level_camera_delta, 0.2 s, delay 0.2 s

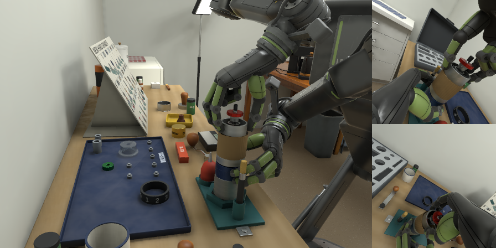R 94 183 499, 0 100 -1, -100 -1 -5, 41, tips 16 18 124, 25 73 126, 6 75 125, -10 42 56, -22 41 51. L 97 275 501, -89 37 -27, -29 -1 96, 47, tips 14 -16 124, 24 -78 125, 6 -78 125, -10 -43 56, -22 -42 50. Base. Camera 350, 1 35 94, 100 -3 0

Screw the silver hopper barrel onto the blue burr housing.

R501500501501586500485t501520496i498489498m500490498r500500500l500500500 L500501499500500500485t502468491i499516497m500515497r500501500l500500500 B500500500
